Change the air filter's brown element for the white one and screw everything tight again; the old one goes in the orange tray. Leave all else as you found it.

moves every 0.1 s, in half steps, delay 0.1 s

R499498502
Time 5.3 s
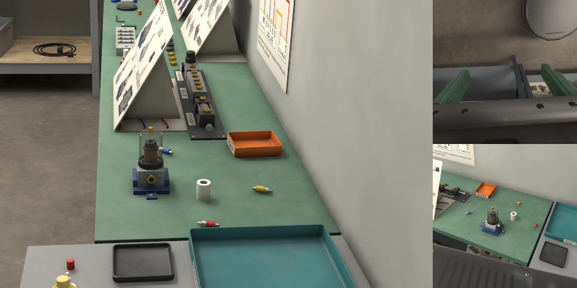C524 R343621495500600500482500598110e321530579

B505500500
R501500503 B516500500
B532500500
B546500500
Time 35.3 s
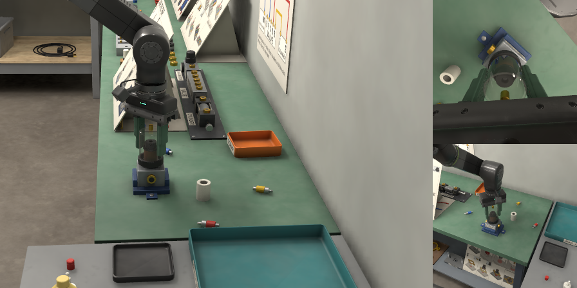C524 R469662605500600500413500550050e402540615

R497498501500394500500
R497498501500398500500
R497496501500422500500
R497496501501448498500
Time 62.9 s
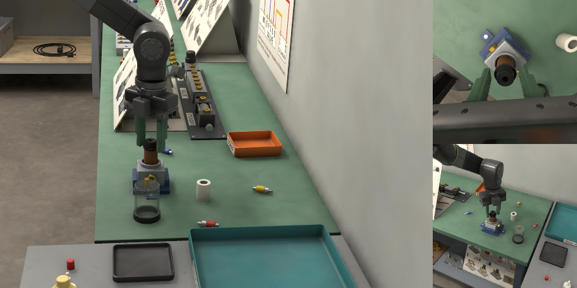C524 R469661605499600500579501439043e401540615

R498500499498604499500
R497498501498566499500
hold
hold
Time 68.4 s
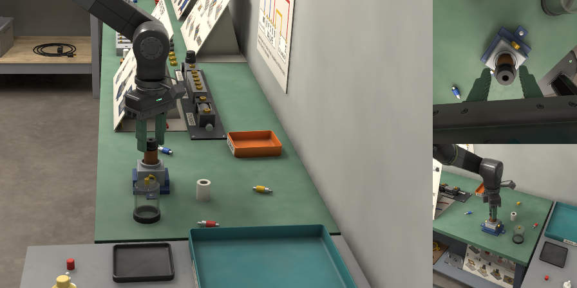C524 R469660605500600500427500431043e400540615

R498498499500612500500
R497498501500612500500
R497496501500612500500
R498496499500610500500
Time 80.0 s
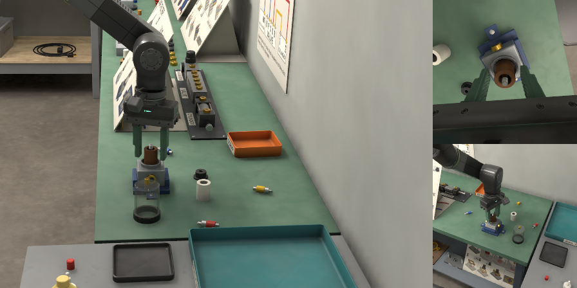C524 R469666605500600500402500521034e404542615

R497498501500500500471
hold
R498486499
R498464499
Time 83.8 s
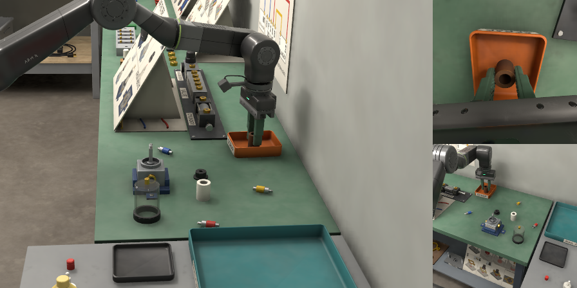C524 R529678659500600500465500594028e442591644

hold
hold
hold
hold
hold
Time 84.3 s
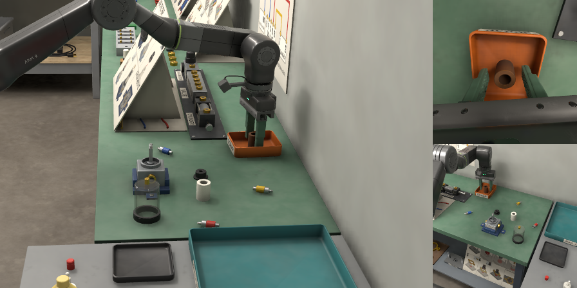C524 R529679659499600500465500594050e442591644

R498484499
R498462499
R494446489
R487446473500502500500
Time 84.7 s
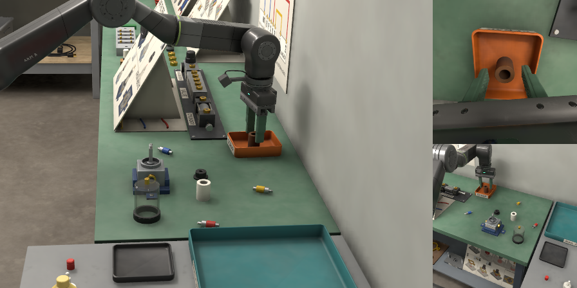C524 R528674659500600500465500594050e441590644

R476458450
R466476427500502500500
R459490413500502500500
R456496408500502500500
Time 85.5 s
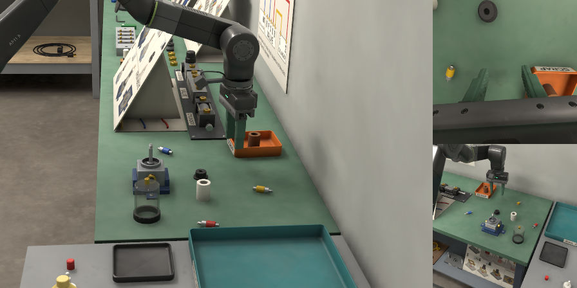C524 R514667627500600501467499595050e431567628

R456498408
R456498408500502500500
R456500410500502500500
R459500413500502500500
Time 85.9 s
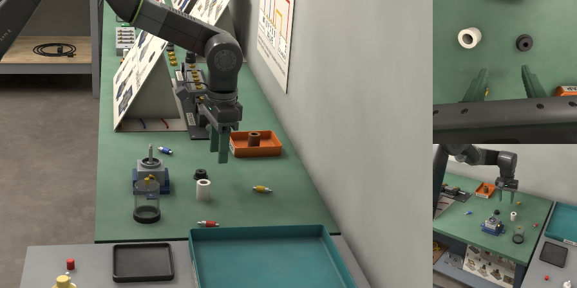C524 R505667607500600500469500595050e427560618

R465504429
R475510448500502500500
R484512470
hold
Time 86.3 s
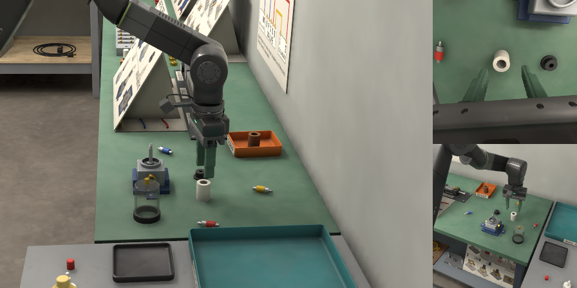C524 R498669593500600501471499596050e424557609

R496500499
hold
hold
R499514502
R500530500
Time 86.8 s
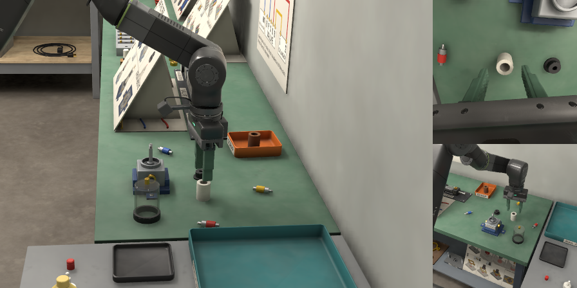C524 R498669592500600500471500596050e424557609

R500540500
R498538499
R497530501
R497520501
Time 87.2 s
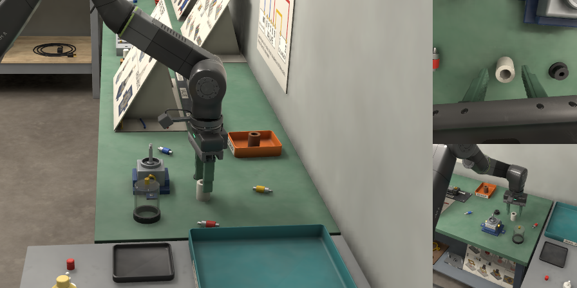C524 R498677592500600500471500596050e427560609

R499508502498502499500
hold
R497498501500500500500
hold
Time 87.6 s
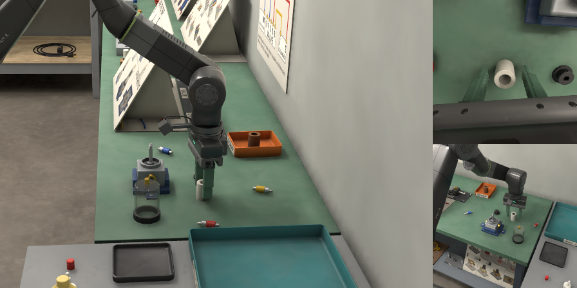C524 R498679593500600500471500596050e429562609

hold
R498498499500500500460
R498498499500500500460
R499498502500500500460
R499498502
hold
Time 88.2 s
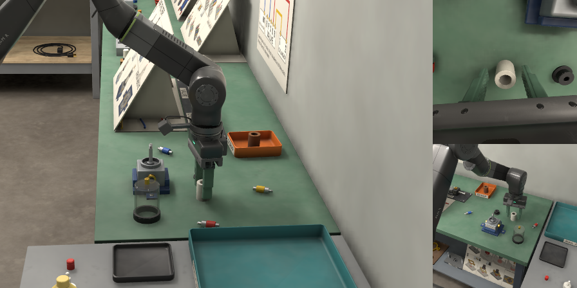C524 R498679592499600500471500596050e429562609

R498498499500500500471
R497494501
R497470501
R497442501
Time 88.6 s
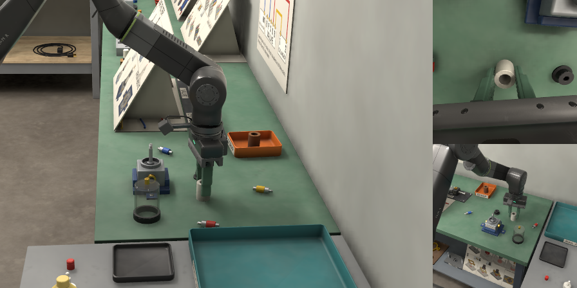C524 R498679592499600500471500596029e429562609

R490414503500492500500
R480400507500482500500
R464398516500478500500
R448408523500478500500
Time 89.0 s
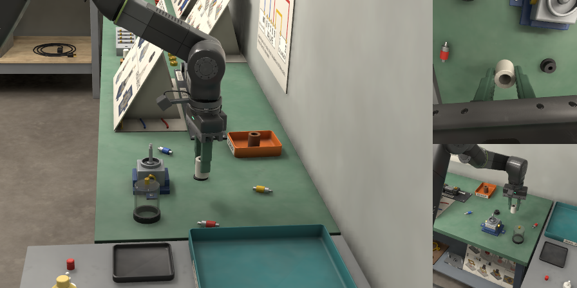C524 R497663593500600500465500594029e420554610

R428430530500478500500
R413452535500478500500
R408476537500480500500
R413496535499480502500
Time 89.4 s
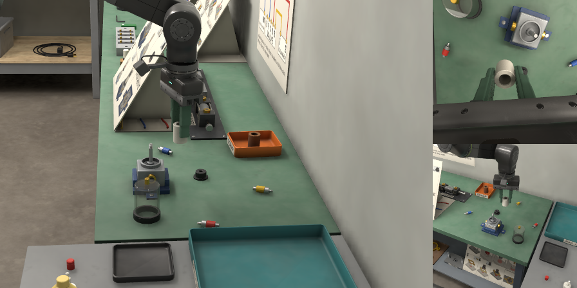C524 R483647599500600500450500587029e403541612

R438518527499478502500
R464530516502480501500
R485522505502488501500
R496508500
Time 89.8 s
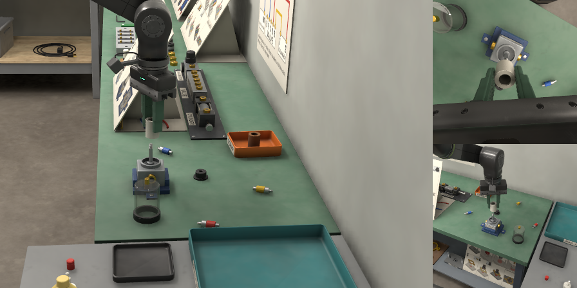C524 R469650605500600500437500578029e395537614

hold
hold
R497518501
R497542501
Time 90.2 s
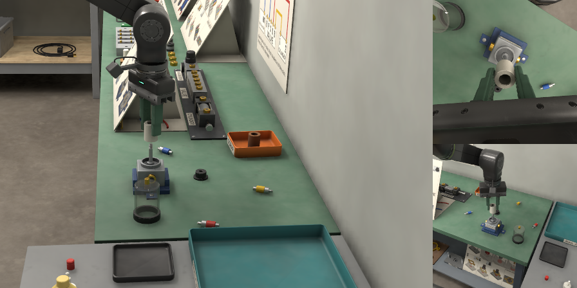C524 R469651605500600500436500577029e395537614

R498554499
R498552499
R498538499
R497526501
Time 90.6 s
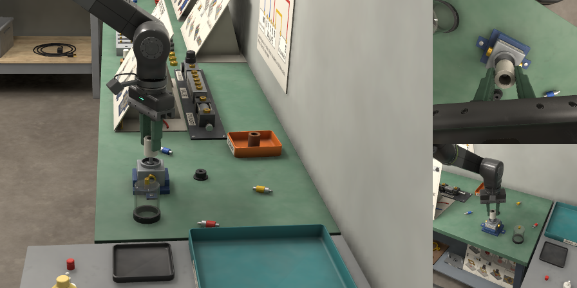C524 R469661605500600500436500577029e401540615

R497518501
R498516499
hold
hold
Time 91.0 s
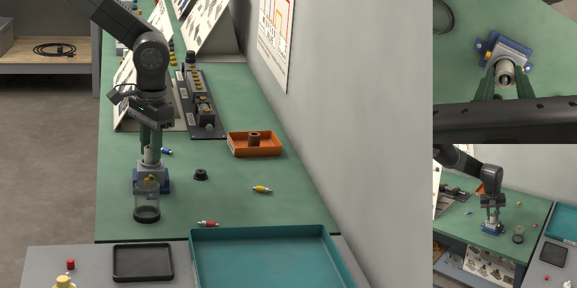C524 R469666605500600500436500577029e404542615

R497502501500500500517
hold
hold
hold
hold
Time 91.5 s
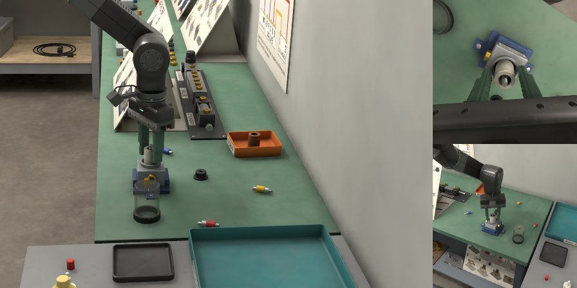C524 R469667605500600500436500577046e404542615

hold
R498494499
R498474499
R500452500500496500500
R503438503500484500500
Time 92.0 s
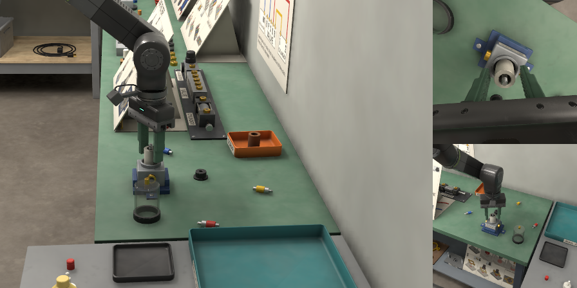C524 R469663605500600500436500577046e401540615

R514436508500470500500
R537454516500462500500
R558478527500460500500
R574502535500460500500
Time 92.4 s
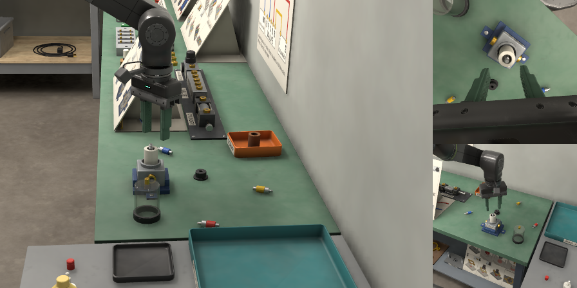C524 R474652608500600500420500560046e401540616

R580518537500462500500
R575538533501462498500
R562554528501462498500
R541568520501462498500
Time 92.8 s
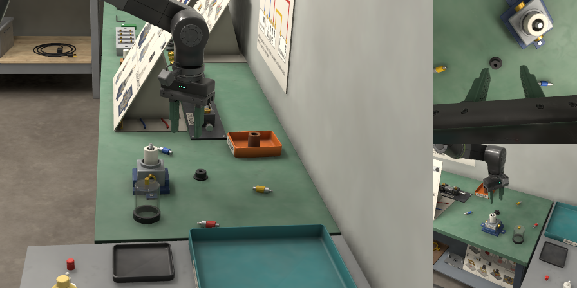C524 R489657614499600500408499538046e412547619

R527574513501462498500
R513564505501460498500
R504546501501464498500
R497522501498478499500
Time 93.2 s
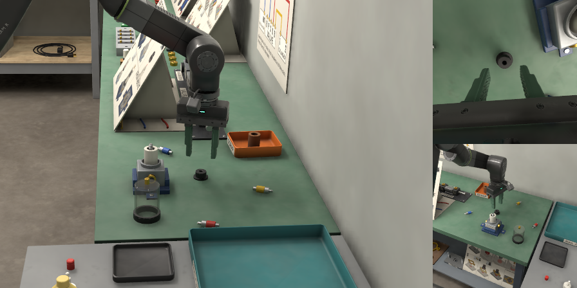C524 R497671617500600500400500510046e423557622

R498506499
hold
hold
R498516499503484499500
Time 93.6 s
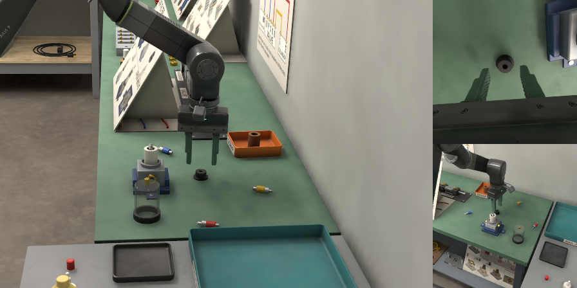C524 R497675617500600499400500500046e424558622

R498534499503468499500
R498536499500462500500
R497526501500464500500
R497514501500476500500
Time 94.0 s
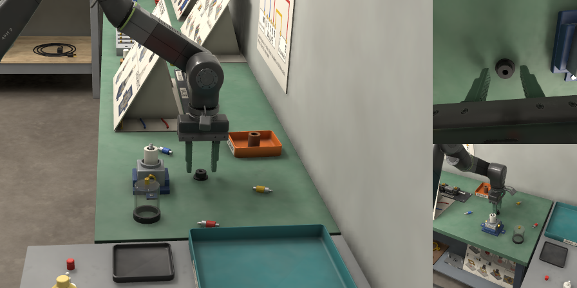C524 R497680617500600500402500481046e427561622

hold
hold
R498498499500500500460
R498498499500500500460
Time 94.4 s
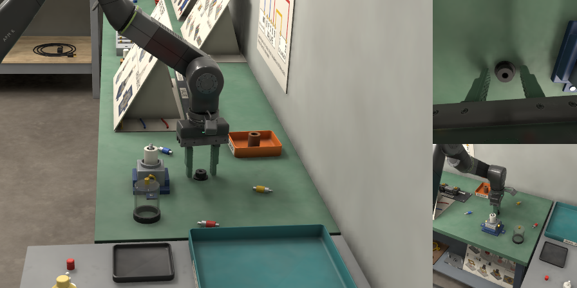C524 R497682617500600500404500471046e428562623

R498498499500502500460
R498498499501502498464
hold
hold
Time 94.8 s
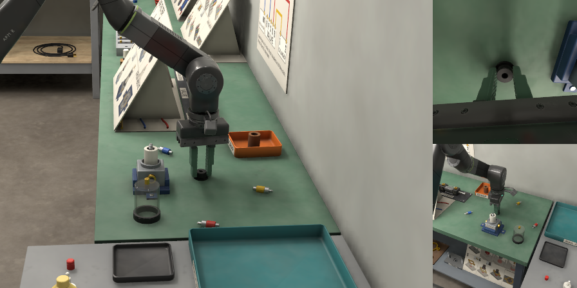C524 R497682617500600500404500471024e427562622

R497494501
R497472501
R496444499500496500500
R491416496500482500500
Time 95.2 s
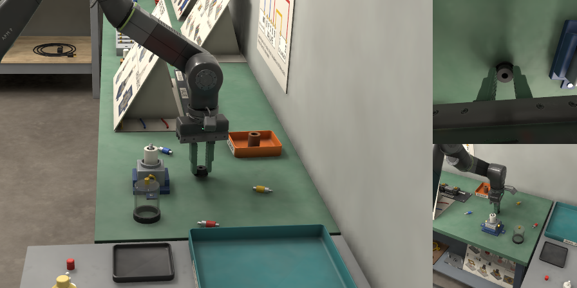C524 R496678617500600501404501471023e426560622

R483402493500470500500
R468400488499462502500
R452410479499460502500
R434430470500462500500
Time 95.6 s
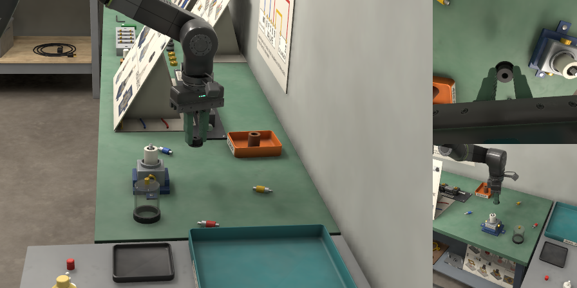C524 R490656615500600500415500447023e412547619

R419450464500462500500
R414476462500462500500
R418498464499462502500
R441518475499460502500
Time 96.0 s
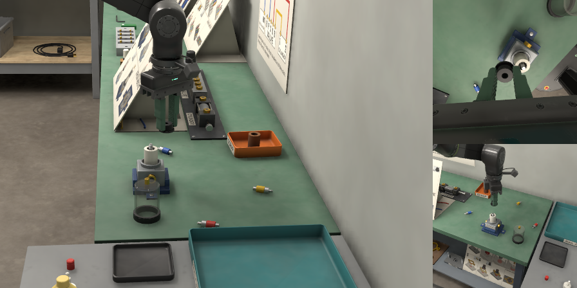C524 R475650608501600501431501428023e400540616

R466528487500464500500
R485522494500478500500
hold
hold
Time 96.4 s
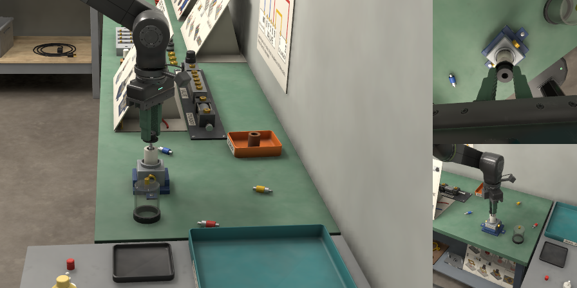C524 R469654605500600501448500415023e397538614

hold
R500506500498516499500
R500514500498532499500
R500514500500538500500
R498510499500540500500
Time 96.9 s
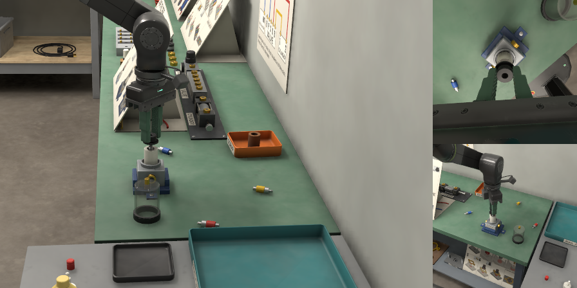C524 R469656605500600500439500421023e398538615

R496508499500540500500
R497508501501544498500
R497504501501568498500
R498502499500594500500
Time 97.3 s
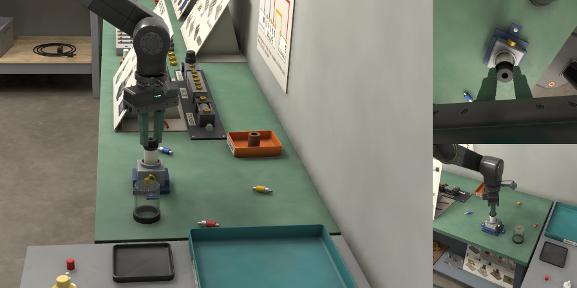C524 R469658605500600500417500444023e399539615

R498502499500608500500
R497502501500612500500
R497502501500612500500
R497502501500612500500
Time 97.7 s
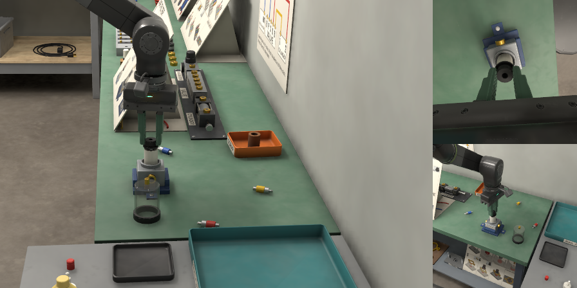C524 R469658605500600500401500515023e399539615

R497502501500612500500
R497502501500612500500
R497502501500612500500
R497502501500612500500
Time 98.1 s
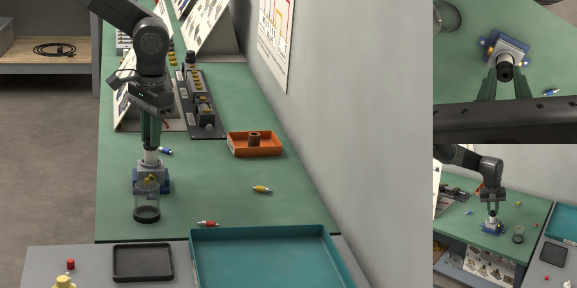C524 R469658605500600500445500583023e399539615

R497502501500612500500
R497502501500612500500
R497502501500612500500
R497502501500612500500
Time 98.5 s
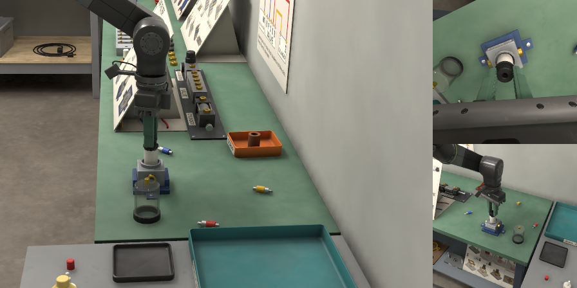C524 R469658605500600500524500597023e399539615

R497502501500612500500
R497502501500612500500
R497502501500612500500
R497502501500612500500
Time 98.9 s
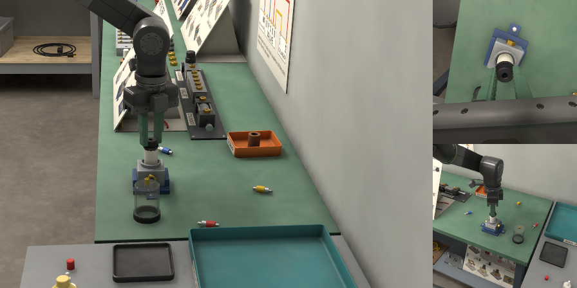C524 R469658605500600500588500548023e399539615

R497502501500612500500
R497502501500612500500
R497504501500612500500
R497504501500604500500
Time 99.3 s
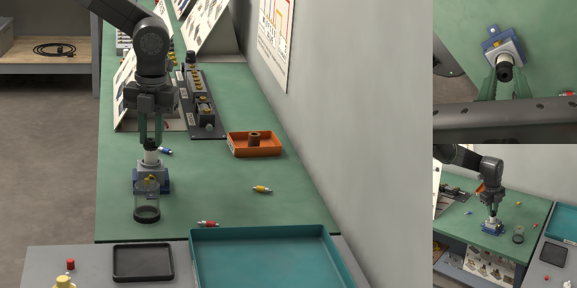C524 R469658605500600500594500467023e399539615

R497502501500566500500
hold
R497502501500504500500
hold
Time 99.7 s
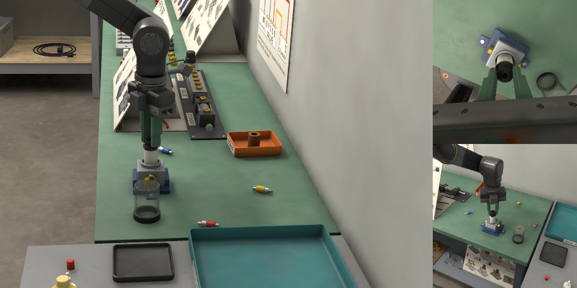C524 R469658605500600500567500426023e399539615

hold
R497502501500500500520
hold
hold
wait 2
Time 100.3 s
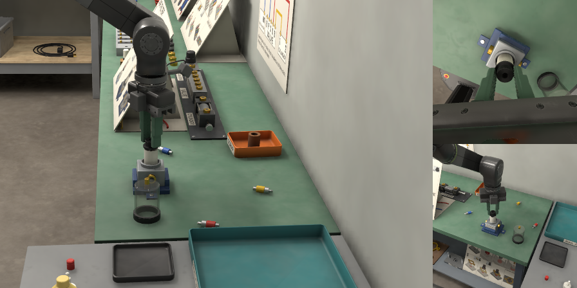C524 R469658605500600500567500425038e399539615

hold
R498498499500492500500
R498500499500456500500
R498500499500418500500
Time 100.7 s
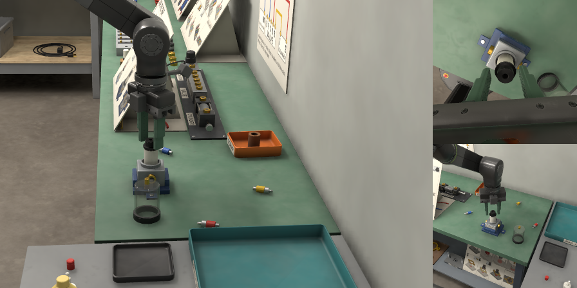C524 R469659605500600500568500427043e399539615

R498500499500400500500
R497500501500396500500
R497500501500396500500
R498500499500396500500
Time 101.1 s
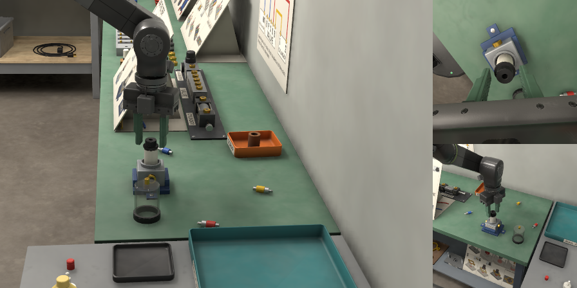C524 R469659605500600500599500486043e400539615

R498500499500396500500
R498500499500396500500
R497500501500396500500
R497500501500396500500
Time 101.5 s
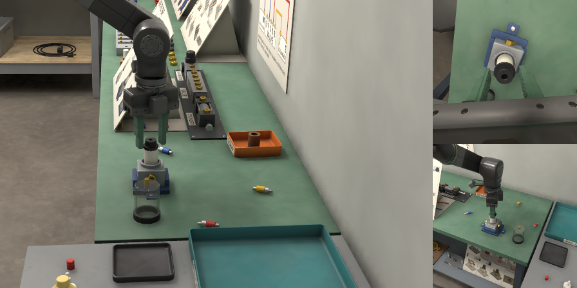C524 R469659605500600500580500560043e400539615

R498500499500396500500
R498500499500396500500
R498500499500396500500
R497500501500396500500
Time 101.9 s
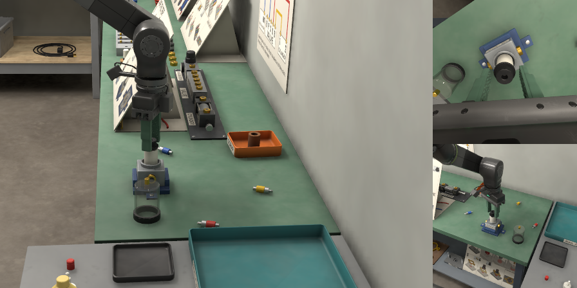C524 R469659605500600500516500599043e400540615

R497500501500396500500
R498500499500396500500
R498500499500396500500
R498500499500396500500
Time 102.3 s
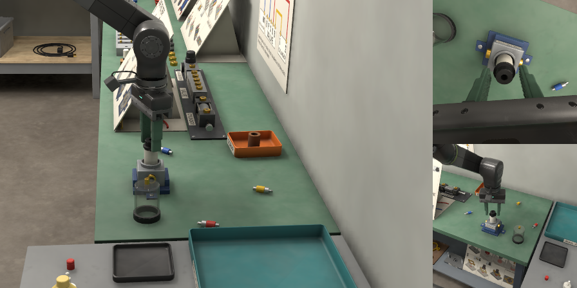C524 R469660605500600500434500575043e400540615

R497500501500396500500
R497500501500396500500
R498500499501396498500
R498500499501396498500
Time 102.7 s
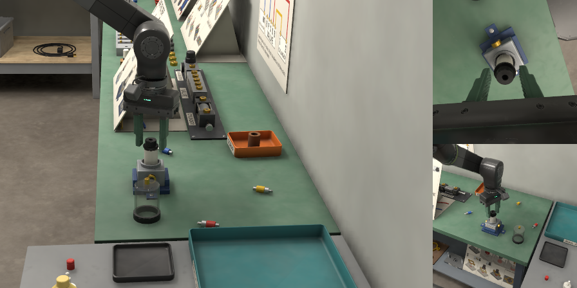C524 R469660605500600500402500517043e400540615

R498500499500396500500
R497500501498396499500
R497500501500396500500
R497500501500396500500
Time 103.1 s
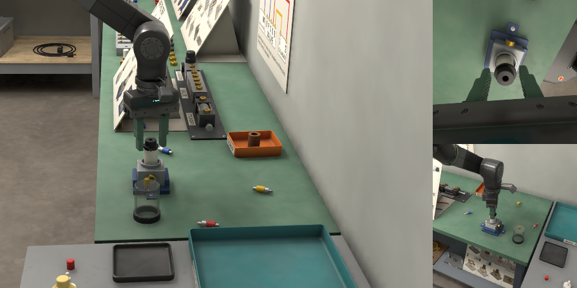C524 R469660605500600500418500443043e401540615

R498500499500396500500
R498500499501404498500
R498500499501440498500
R498498499500478500500
